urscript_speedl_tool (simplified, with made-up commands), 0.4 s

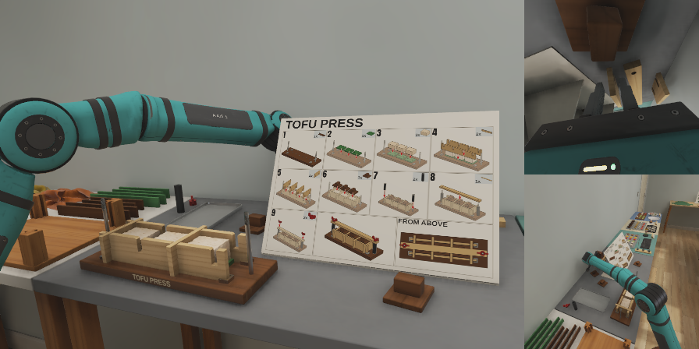R 142 291 932, 50 81 -31, 52 0 85, 28. Base. Camera 1185, -2 22 98, 100 7 0

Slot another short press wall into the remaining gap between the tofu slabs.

speedl(in_tool([0.004, 0.000, 0.005, 0.00, 0.00, 0.00]), a=5)
rq_move(191)
set_base([0.000, 0.000, 0.000])
